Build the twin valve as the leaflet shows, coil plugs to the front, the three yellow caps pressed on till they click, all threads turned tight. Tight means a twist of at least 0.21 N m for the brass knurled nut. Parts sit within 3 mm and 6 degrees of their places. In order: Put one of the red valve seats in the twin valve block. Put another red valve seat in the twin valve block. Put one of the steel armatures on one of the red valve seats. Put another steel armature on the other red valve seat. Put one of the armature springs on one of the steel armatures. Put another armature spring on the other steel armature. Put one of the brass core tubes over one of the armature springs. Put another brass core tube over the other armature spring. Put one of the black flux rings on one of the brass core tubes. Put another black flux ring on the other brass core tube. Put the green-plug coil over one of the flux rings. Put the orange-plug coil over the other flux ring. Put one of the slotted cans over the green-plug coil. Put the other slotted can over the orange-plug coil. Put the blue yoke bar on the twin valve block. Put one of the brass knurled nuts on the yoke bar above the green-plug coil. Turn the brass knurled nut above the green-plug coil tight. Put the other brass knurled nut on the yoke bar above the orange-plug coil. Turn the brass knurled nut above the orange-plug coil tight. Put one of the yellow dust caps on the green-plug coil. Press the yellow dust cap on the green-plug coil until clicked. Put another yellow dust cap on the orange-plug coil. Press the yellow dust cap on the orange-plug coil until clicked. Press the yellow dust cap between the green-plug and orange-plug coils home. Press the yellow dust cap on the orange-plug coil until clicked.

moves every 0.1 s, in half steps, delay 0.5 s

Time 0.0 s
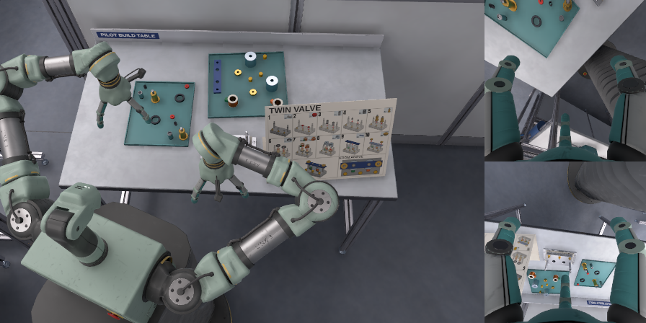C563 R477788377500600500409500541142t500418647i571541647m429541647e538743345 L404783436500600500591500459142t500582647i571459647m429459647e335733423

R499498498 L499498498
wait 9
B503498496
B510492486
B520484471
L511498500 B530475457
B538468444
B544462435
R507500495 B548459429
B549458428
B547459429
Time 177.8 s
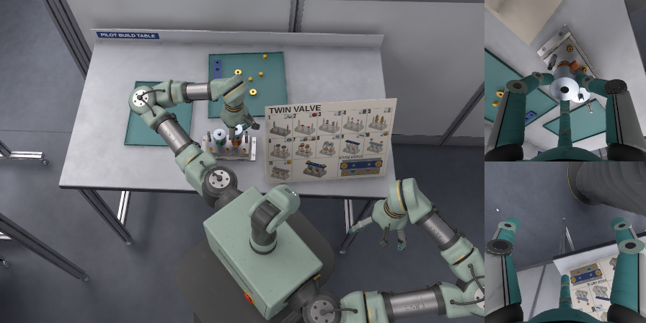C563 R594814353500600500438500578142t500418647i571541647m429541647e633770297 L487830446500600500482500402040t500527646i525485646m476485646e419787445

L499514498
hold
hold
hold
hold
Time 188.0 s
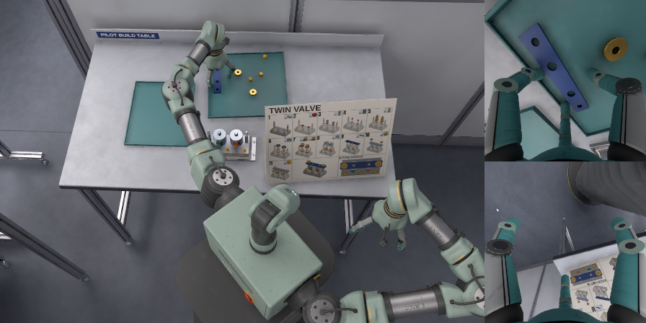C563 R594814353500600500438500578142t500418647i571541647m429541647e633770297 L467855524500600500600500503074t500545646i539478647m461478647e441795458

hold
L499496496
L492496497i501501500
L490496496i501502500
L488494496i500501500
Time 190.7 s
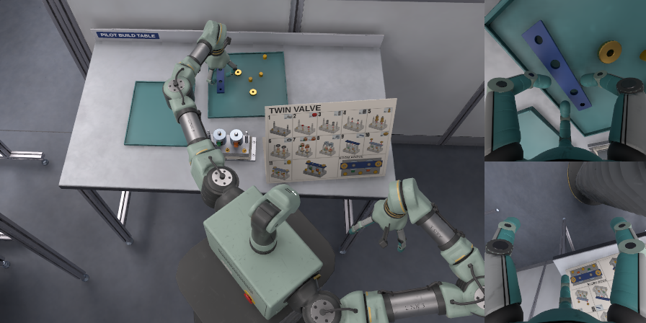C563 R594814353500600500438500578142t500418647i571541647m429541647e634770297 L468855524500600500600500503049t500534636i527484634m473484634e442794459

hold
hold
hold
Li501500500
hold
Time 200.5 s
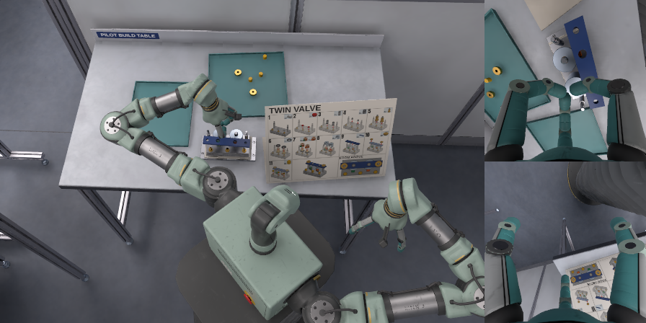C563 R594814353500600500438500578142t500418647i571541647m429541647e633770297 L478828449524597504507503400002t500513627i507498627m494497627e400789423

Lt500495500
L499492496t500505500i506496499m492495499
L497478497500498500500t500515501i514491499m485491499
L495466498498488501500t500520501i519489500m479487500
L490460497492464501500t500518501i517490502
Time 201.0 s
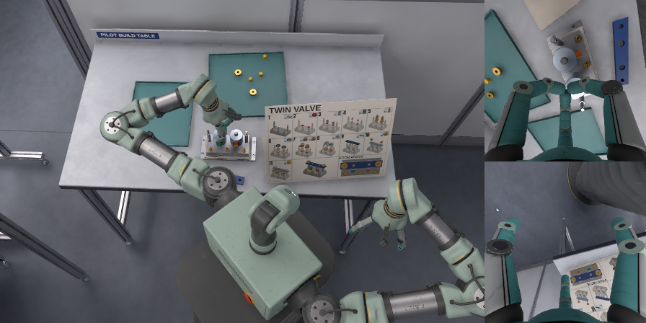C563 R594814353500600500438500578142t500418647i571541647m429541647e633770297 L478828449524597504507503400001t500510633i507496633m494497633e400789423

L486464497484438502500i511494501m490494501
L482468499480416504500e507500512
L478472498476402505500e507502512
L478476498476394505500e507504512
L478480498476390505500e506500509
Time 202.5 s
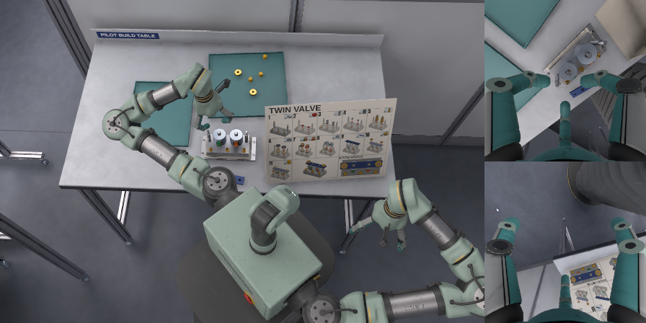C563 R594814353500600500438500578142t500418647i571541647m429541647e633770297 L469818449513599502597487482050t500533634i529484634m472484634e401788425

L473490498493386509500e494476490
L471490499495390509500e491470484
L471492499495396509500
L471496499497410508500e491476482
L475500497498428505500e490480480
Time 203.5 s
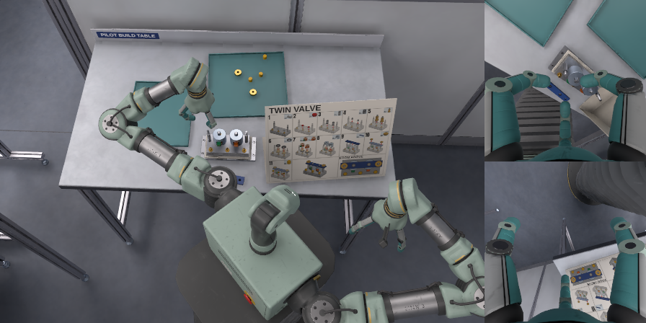C563 R594814353500600500438500578142t500418647i571541647m429541647e633769297 L460816450501600500534499594050t500533634i529484634m472484634e400784423

hold
B499501499
B494503495
B487508489
B478513481
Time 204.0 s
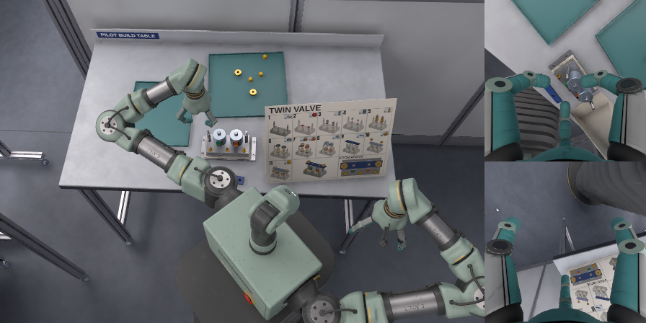C563 R594814353500600500438500578142t500418647i571541647m429541647e633770297 L458817450500600500517500599050t500533634i529484634m472484634e399783421

B470519474
B463523468
B456528462
B451532457
B446536452
B442538449
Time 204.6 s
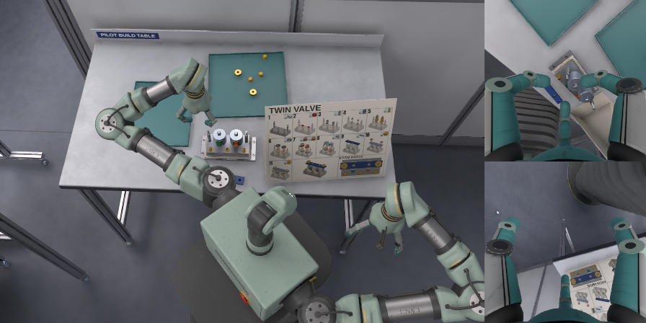C563 R591814350499600500440500580142t500418647i571541647m429541647e628770293 L457816450499600500520500598050t500533634i529484634m472484634e396783422

B439540445
B437542444
B436543443
B436543444
B438542444
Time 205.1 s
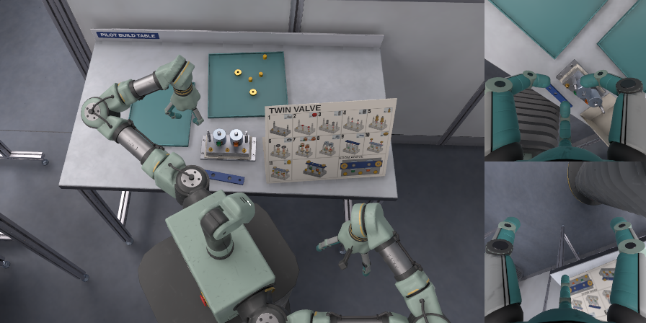C563 R564814335500600500453500588142t500418647i571541647m429541647e587770271 L446816454500600500534500594050t500533634i529484634m472484634e381783438

B440540446
B443537449
B447534453
L499496496 B452531458
B458527464
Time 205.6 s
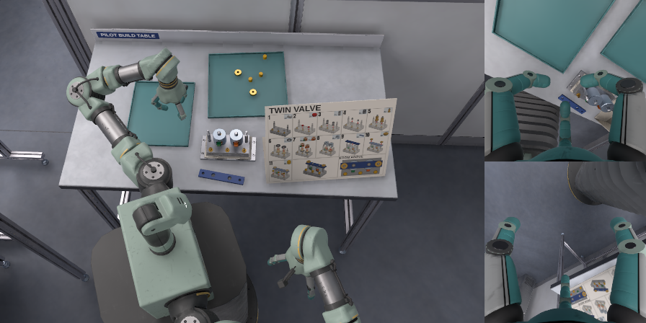C563 R526814322500600500471500596142t500418647i571541647m429541647e538770254 L434816461500600500552500586050t500533634i529484634m472484634e368782458

B465522470
B473517476
B481512482
B489507490
hold
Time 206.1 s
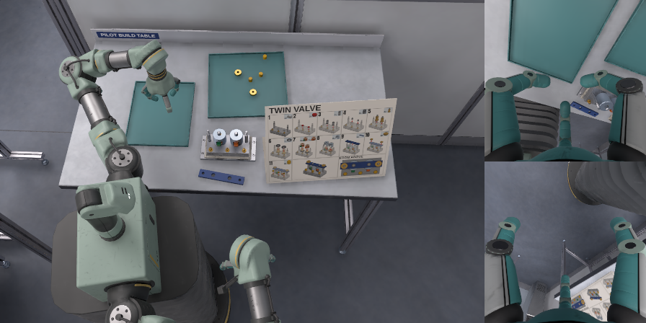C563 R494814316500600500487500599142t500418647i571541647m429541647e496770248 L426817469500600500565500576050t500533634i529484634m472484634e360782476

hold
hold
hold
hold
L501490497500506500500
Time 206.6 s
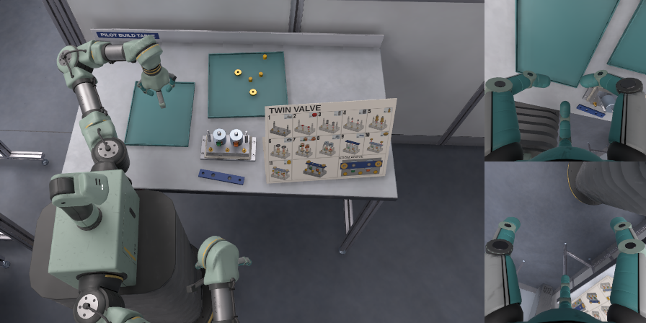C563 R481814316500600500493500600142t500418647i571541647m429541647e481770247 L422817473500600500570500571050t500533634i529484634m472484634e358782482

L513484490500516500500
L535490480500538500500
L551502471500560500500
L562516460500584500500
L567524452500600500500e585506528
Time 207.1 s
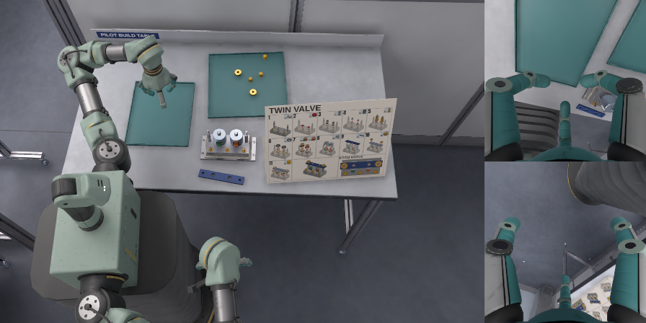C563 R481814316500600500493500600142t500418647i571541647m429541647e482770247 L423817473500600500570500572050t500533634i529484634m472484634e358782482

L566526445499608498500e591516528
L567526441499612498500
L563524438499612498500
L564522433500614500500
L562522430500614500500
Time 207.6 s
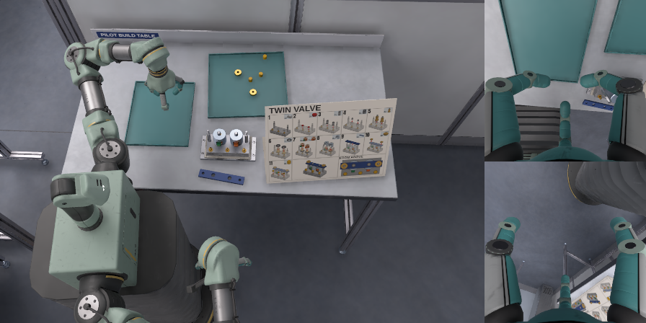C563 R481814316500600500493500600142t500418647i571541647m429541647e482770247 L430817469499600500588500547050t500533634i529484634m472484634e368781486

L565522425500614500500
L565522420497614499500
L567522415497614499500
L570524407497614499500
L574528399499614498500
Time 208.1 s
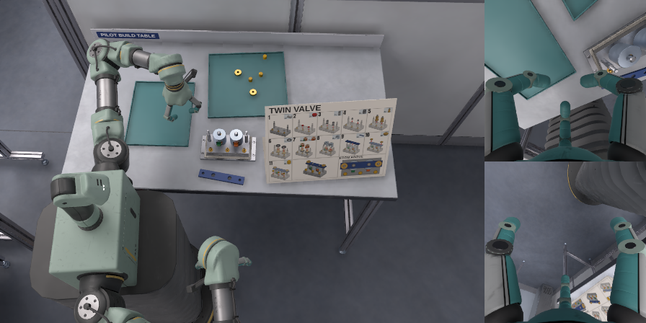C563 R481814316500600500493500600142t500418647i571541647m429541647e482770247 L442821459500600500599500484050t500533634i529484634m472484634e382784489

L576536390500612500500
L578544383500610500500
L574556384500600500500
L567566393499586498500
L551572417499564498500
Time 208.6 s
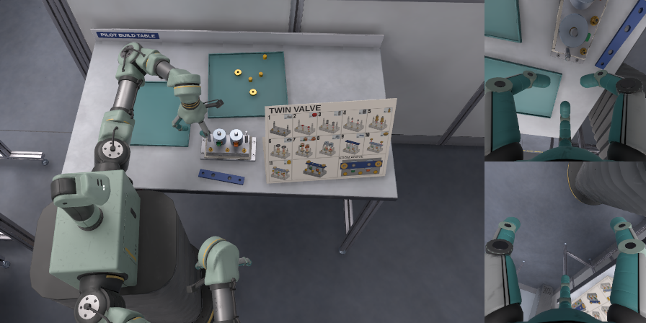C563 R481814316500600500493500600142t500418647i571541647m429541647e482769247 L456827443500600499556500417050t500533634i529484634m472484634e412792489

L533574442499542498500
R497498499 L516566465
L506554483
L501534493
hold
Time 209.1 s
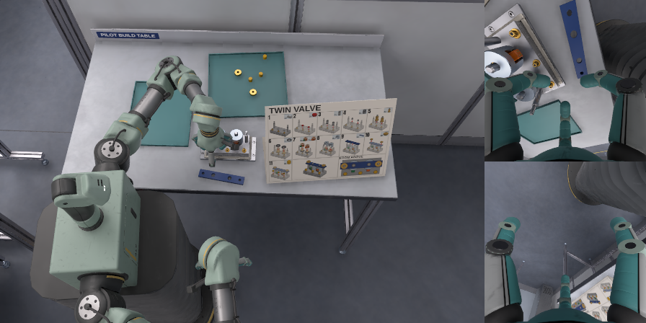C563 R481814316500600500493500600142t500418647i571541647m429541647e482769247 L470837423499600500493500400050t500533634i529484634m472484634e439799480

hold
hold
hold
L498512501
L499530503
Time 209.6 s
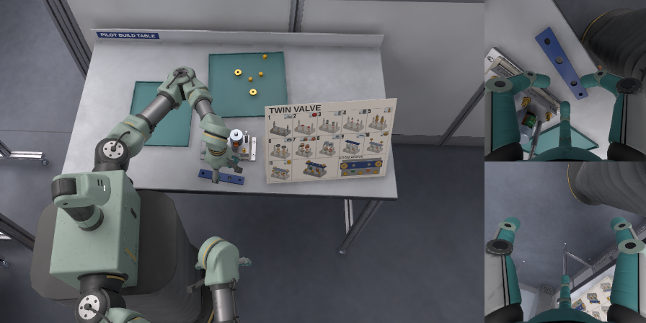C563 R481814316500600500493500600142t500418647i571541647m429541647e482769247 L474848417499600500479500402050t500533634i529484634m472484634e442805477

L497550503
L497560503
L498556501
L498546501
L497528499
hold
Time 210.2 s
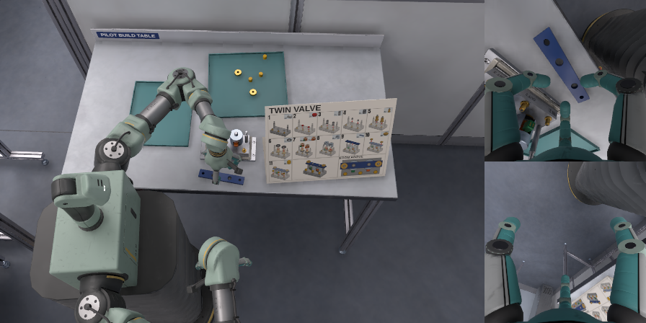C563 R481814316500600500493500600142t500418647i571541647m429541647e482770247 L474850417500600500480500402050t500533634i529484634m472484634e441806477

hold
hold
Lt500495499i496502499m503502499
Li495503499m504503499
hold
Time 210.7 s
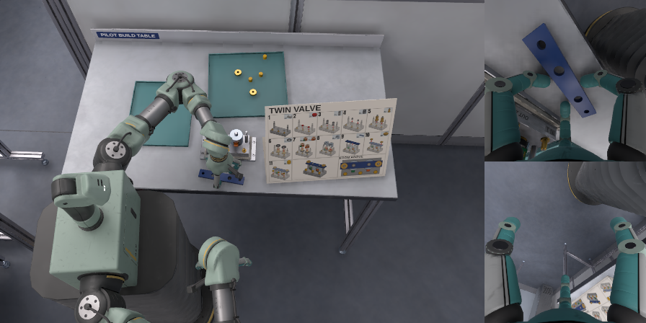C563 R481814316500600500493500600142t500418647i571541647m429541647e482770247 L474860418499600500480500402050t500533634i529484634m472484634e439811478

Lt500503500i496502500m504503500
Li501500500m504502500
Lt500503501i501500500m504502500
Lt500499500i497502499m502501499
Lt500494498i491505496m507504496
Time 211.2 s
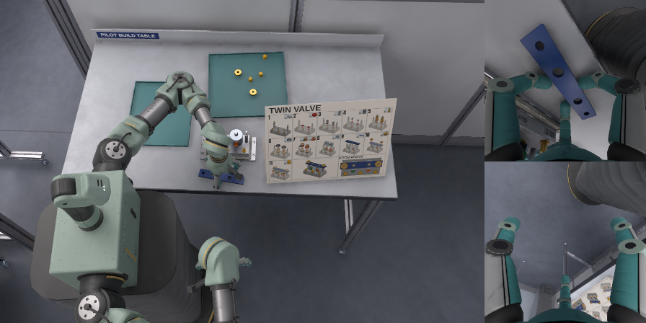C563 R481814316500600500493500600142t500418647i571541647m429541647e482770247 L474860418500600500480500402042t500529633i525486632m475485633e439811478

Lt500490496i486508492m511507492
Lt500490496i488507493m511507493
L499496498t500487495i490508495m510508495
L499484498t500486495i494508498m506508497
L498466501i496509498m504509497
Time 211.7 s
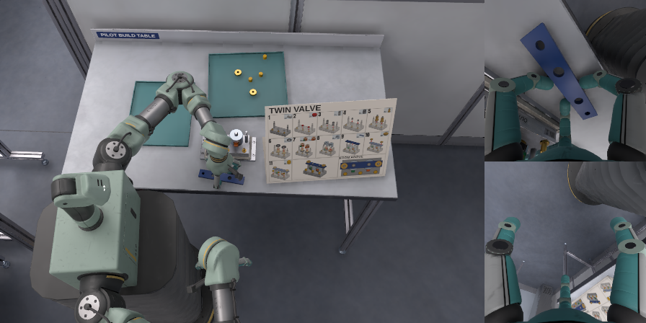C563 R481814316500600500493500600142t500418647i571541647m429541647e482770247 L474860418500600500480500402040t500531633i523487632m479487632e439811478

L499440509502498499500t500487493i498509497
L503412523502496499500
L507390545504492499500i498511496m503511496
L510380567504486499500
L512380588506482500500t500487494i494508494m506508494
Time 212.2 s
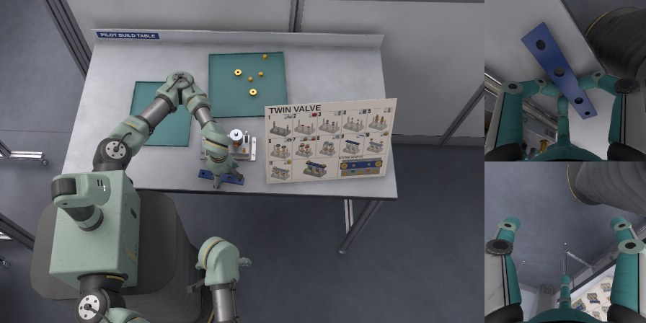C563 R481814316500600500493500600142t500418647i571541647m429541647e482770247 L474859418499600500480500402027t500529633i513488630m487488630e439810478

L513386602506480500500
L515398608506482500500
L515412606506484500500
L513430596506486498500
L511450580
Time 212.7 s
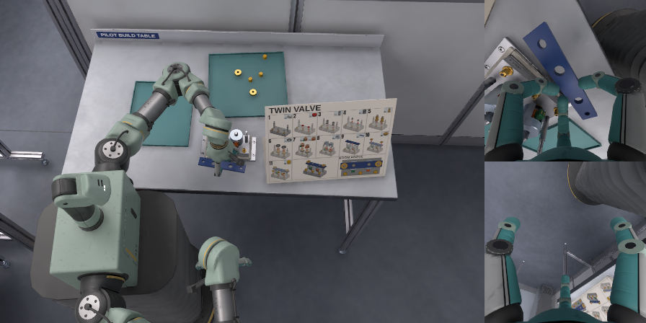C563 R481814316500600500493500600142t500418647i571541647m429541647e482769247 L475841426500600502485502401026t500530633i513489631m488488630e436799481

L506478553
L503500529
L500510511
hold
hold
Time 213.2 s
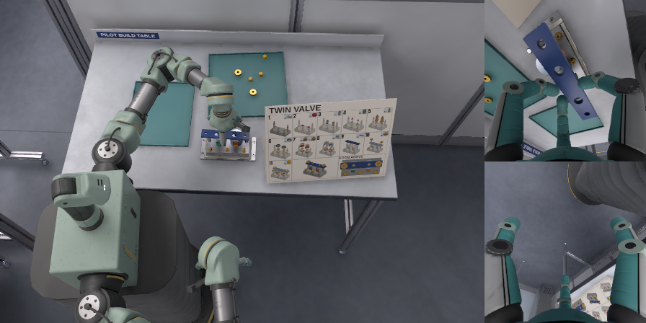C563 R481814316500600500493500600142t500418647i571541647m429541647e482770247 L478826446500600505496505400026t500529633i512488630m489488630e427788486

hold
L497496497500498500500i496509494m504509495
hold
hold
L499496496500500500500
